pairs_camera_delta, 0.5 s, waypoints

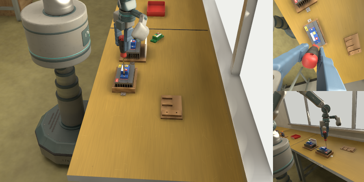R -44 -187 1321, -4 76 65, 71 48 -52, 31. Base. Camera 1666, -1 -79 -62

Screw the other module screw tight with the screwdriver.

position x=-4 y=+6 z=-2 rotation rx=-0.1 ry=+18.6 rz=+15.5 grip=-31 | base forward=+0 left=+0 turn_left=+0.0
